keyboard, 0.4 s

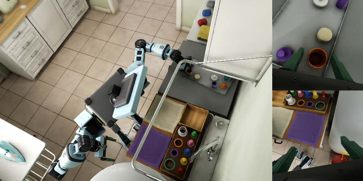R -344 1279 306, 58 82 0, 0 0 -100, 110. L 207 1545 1002, 53 82 -23, -40 0 -92, 66. Base. Camera 1596, -14 87 48, 99 16 0

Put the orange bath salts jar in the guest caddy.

L> d1 f1 x4
